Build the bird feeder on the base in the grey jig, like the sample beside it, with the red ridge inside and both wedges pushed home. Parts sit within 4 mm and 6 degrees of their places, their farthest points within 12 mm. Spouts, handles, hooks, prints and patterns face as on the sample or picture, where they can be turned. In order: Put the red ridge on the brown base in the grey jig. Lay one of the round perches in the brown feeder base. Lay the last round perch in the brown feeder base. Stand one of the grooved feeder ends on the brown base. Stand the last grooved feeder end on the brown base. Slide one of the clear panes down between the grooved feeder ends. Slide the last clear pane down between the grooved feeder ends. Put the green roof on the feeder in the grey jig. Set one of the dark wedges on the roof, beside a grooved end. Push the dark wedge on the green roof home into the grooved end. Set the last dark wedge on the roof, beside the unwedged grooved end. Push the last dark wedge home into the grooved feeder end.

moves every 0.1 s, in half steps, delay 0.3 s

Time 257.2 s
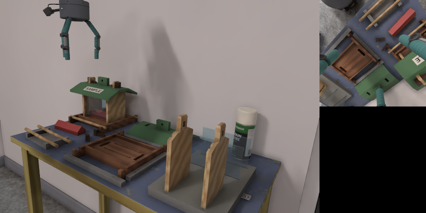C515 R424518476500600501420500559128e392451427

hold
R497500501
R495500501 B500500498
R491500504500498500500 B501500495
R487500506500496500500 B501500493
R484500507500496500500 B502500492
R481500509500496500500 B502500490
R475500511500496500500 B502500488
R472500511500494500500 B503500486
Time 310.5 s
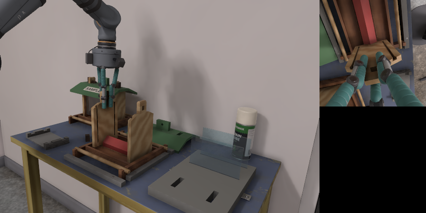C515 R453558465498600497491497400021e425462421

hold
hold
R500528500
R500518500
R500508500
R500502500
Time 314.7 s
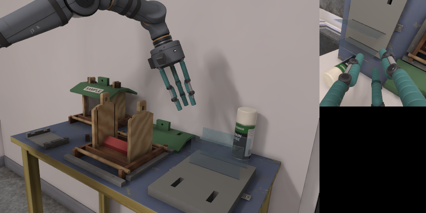C515 R526548442543590489416535458039e448477416

R583536493525536470500
R567528498521526476500
R544518500516518481500
R525508501509510489500
hold
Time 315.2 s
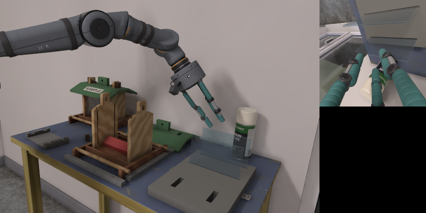C515 R551559439561577485422563504039e456496418

hold
R501500503
hold
hold
R500510504501500498515
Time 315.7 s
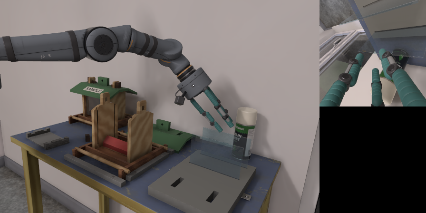C515 R557562438567573485429568516039e458504419

R499520506
R500530507
R501536505503500499500
R500538504
R500532500
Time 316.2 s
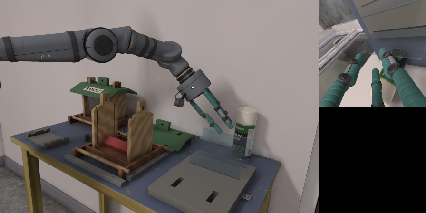C515 R557564439567573485429569516043e458505419

R500522500
R500514500
hold
R500502500
hold
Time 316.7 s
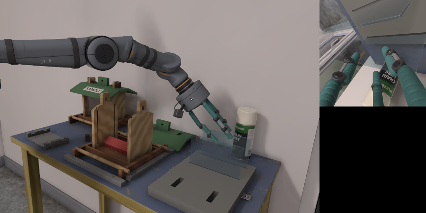C515 R558572440567573486429569517054e458510419

hold
R500500500500500500460
R500500500500500500460
R500500500500500500460
R500500500500500500460
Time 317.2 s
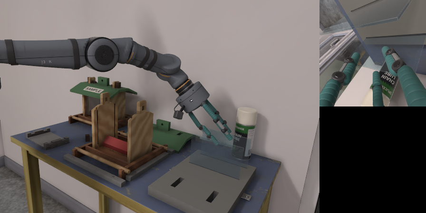C515 R558573440567573486429569517054e458510419

R500500500500500500461
hold
hold
hold
hold
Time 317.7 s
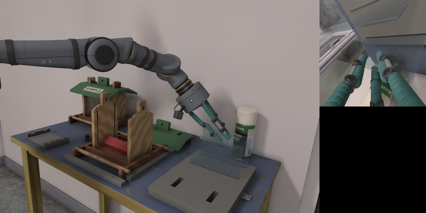C515 R558573440567573486429569517025e458510419

hold
R505498508
R506490510
R507476511
R509458512
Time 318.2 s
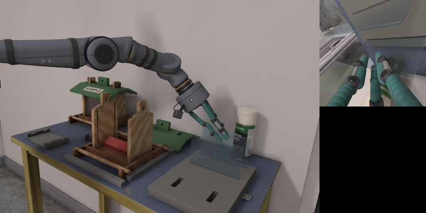C515 R557573439566574485428568517019e459510419

R509442512504498493500
R510430515
R499424513505498491500e490446485
R474430496501500498500
R456426488500500500500
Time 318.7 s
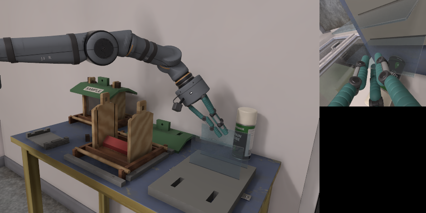C515 R555567438564575484427566515015e458505419

R439424485499500502500
R428424485495500504500
R421426484494502506500
R423426485494502506500
R424426483493502508500
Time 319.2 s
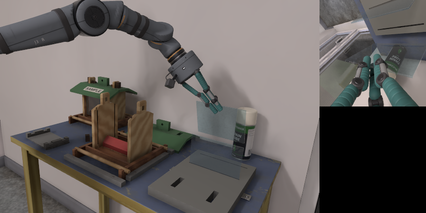C515 R547547438566573485428568515008e451485414

R422428482493500508500
R419434484493500508500
R413442486493502508500
R407450492492502509500
R402460493488502512500e452468490
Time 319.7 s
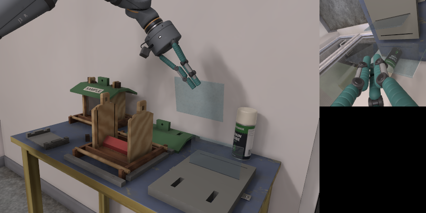C515 R526527433563575482425565511008e437464407

R398468496487500513500e456474492
R399476498488500512500
R398486507488502512500
R400498520489502510500
R405514532491500511500
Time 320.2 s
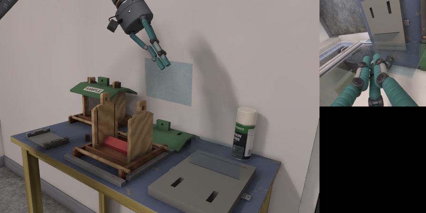C515 R501514430557579476420560507008e423453402

R411526540492500509500
R417534546493502508500
R430538544494500506500
R446538536497500505500
R466530522500500504500
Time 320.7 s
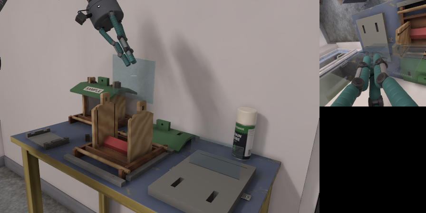C515 R476515436551581470416553502008e413450406

R483520509
R494512503
hold
hold
hold
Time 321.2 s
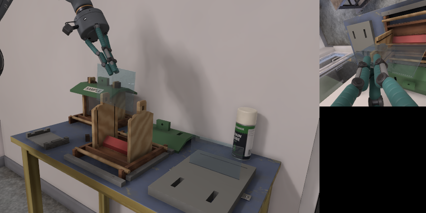C515 R463524444548582467414550501008e409452414

R500508500
R500518500
R500520500
R500516500
R501510498
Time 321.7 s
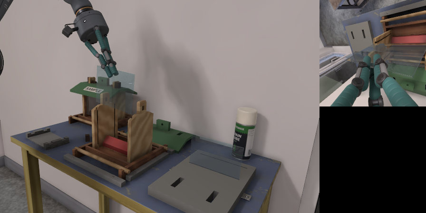C515 R463526444547582468414550501008e410452414

R503506499
R500504500499500497500
R497504501498500496500
R495506504498500496500
R495508504496500495500
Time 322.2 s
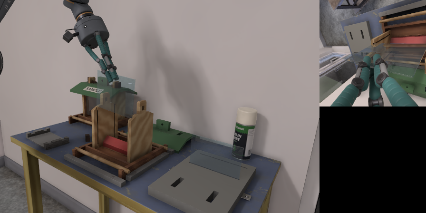C515 R463529444548582468414550501008e410453414

R495508504494500494500
R492506505496500495500
hold
hold
R501500498
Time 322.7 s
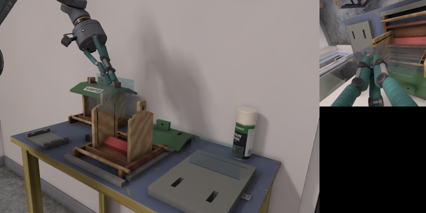C515 R462531445551578465416554499008e409454417

hold
R500502500
R500506500
R498514499
R498530499
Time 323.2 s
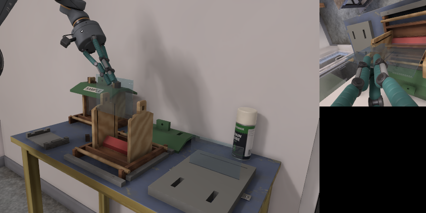C515 R462531445552578465416555499008e409454418

R500546500
R501558498501500498500
R500566500
R500570500
R500570500e510536515
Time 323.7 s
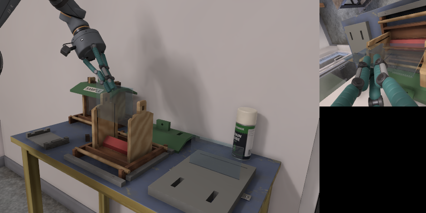C515 R462539445552578464417555499008e409456420

R500566500e509534517
R501558498e507528516
R500544500
R500532500
R498518499
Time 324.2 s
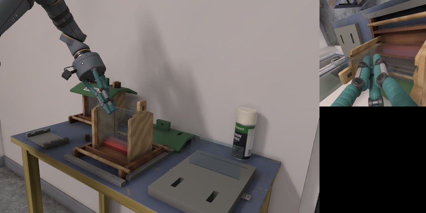C515 R462559445552578465417555499008e412466426

R498508499
R500504500
hold
hold
R502500501
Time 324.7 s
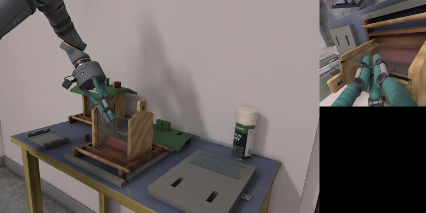C515 R461564445552578465417556499008e412468428

hold
R500500500
hold
R500500500500500500514
R500502500
hold
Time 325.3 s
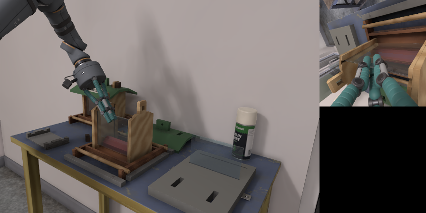C515 R462564445552578465417556499008e412468428

hold
hold
R500494500
R500486500
R500472500
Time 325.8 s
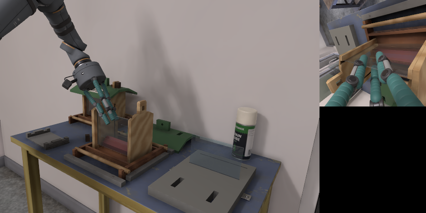C515 R461564445552578465417556499022e412469428

R500458500
R503446499
R506436497
R522438494
R538444490500500500500
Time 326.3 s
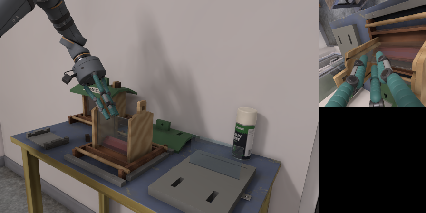C515 R461558445552578465417555499022e412465426

R560454482502500501500
R579462477
R590470474502500501500
R591476475
R592488473504500500500
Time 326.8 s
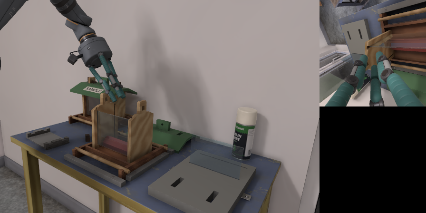C515 R469543442552579466416555499022e414458418

R592502473504500500500
R593518472504498500500
R592528473506498501500
R590534474506498501500
R590538474506500501500
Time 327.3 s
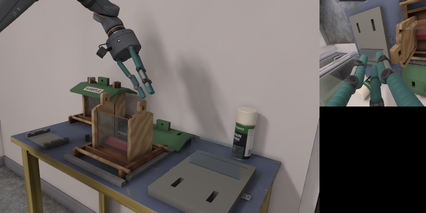C515 R494538435550580468415553501022e426460413

R591542475507500500500
R590544477509498501500
R588544477508498502500
R588544477508498502500
R583542482509498501500
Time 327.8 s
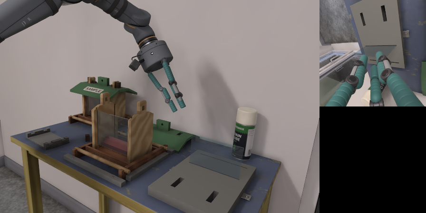C515 R519547428548583472414551503022e442470411

R574538485507498500500
R554528490505498499500
R535518495504500500500
R519508500
R506504501
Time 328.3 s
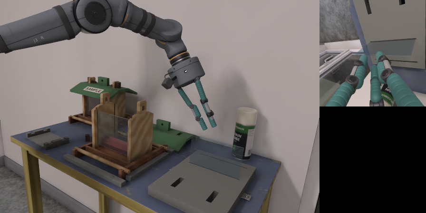C515 R543559421546586478413549506022e459491409

hold
hold
R500510500501500498517
R499522502
R500534500
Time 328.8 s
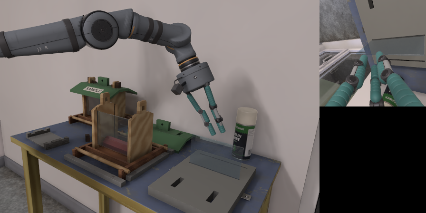C515 R547560420546586479413548507022e460495410

R502542501
R503542499
R500534500
R498524499
R500514500
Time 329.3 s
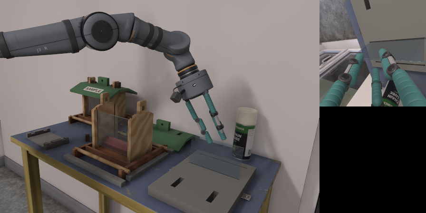C515 R547568420547586479413549507039e461498409

R499508502
hold
R500500500
hold
hold
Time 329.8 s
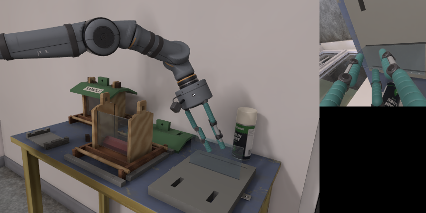C515 R547573420547586479413549507039e461499409

hold
R500500500500500500461
hold
hold
hold
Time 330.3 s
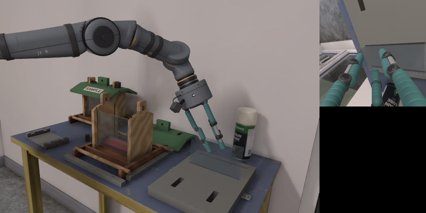C515 R547573420547586479413549507039e461499409

hold
hold
hold
hold
hold
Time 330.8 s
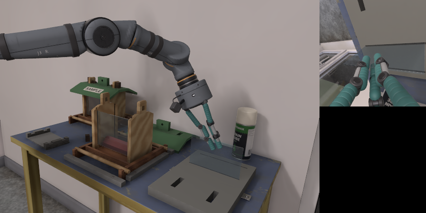C515 R547573420546586479413548507011e461499409

hold
R505496508
R505488508
R505474508
R506456506
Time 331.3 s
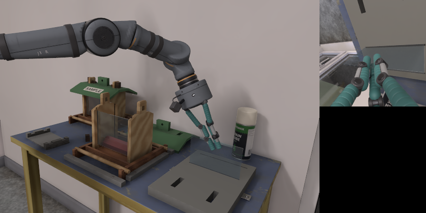C515 R546573420545586479412548507009e461499409

R502442508
R497434512
R481432521
R461434526
R443436538499500502500e463444511
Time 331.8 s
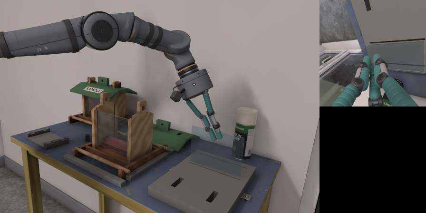C515 R546564421546586479413549507008e460496410

R430440547
R423442552
R420444553498500503500
R419444554
R416446555498502503500
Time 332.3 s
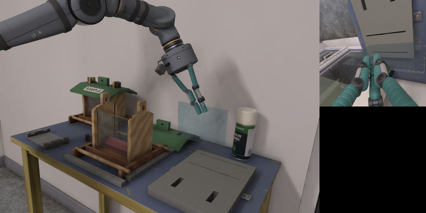C515 R533546430547586480413549507008e452481412

R413450553497502505500
R412452550496500507500
R409456548498500508500
R404462548498500508500
R404468545496500507500
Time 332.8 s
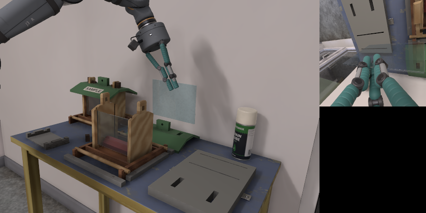C515 R510532445544587479411546506008e438468418

R406474542496502507500
R416484536498502508500
R434496529499500506500
R458504517498500503500
R479508508
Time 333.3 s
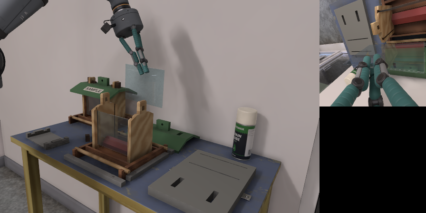C515 R485523457539589477409541505008e424461425

R494508503
hold
R500500500
hold
hold
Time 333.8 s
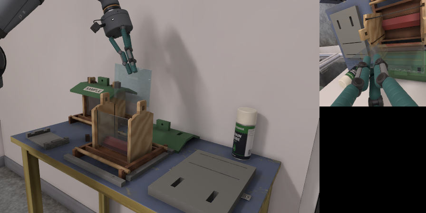C515 R477524460537590476408539505008e419460428

R501510498502500501500
R501520498502500504500
R501520498e511508493
R502516501
R501510498
R500506500
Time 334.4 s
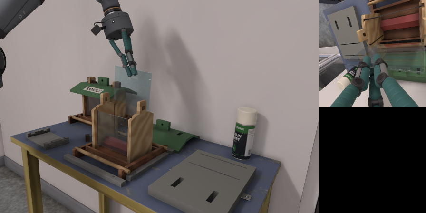C515 R477527460535591477407537505008e420460427

R499504502499500497500
R499504502498500496500
R496506502496500495500
R492506505496500495500
R492506505497500494500
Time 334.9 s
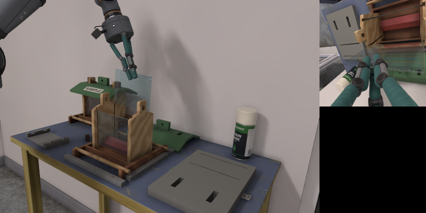C515 R478529460536590476408538505008e421461427

R494506503496500495500
hold
R499502502
hold
hold
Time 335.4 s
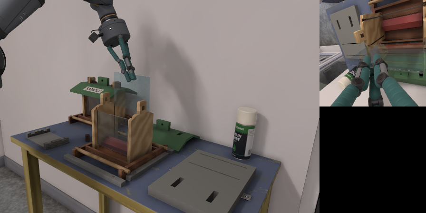C515 R476531461540588473410543503008e419462429

R500504500
R500512500
R498530499
R499544497
R501558498
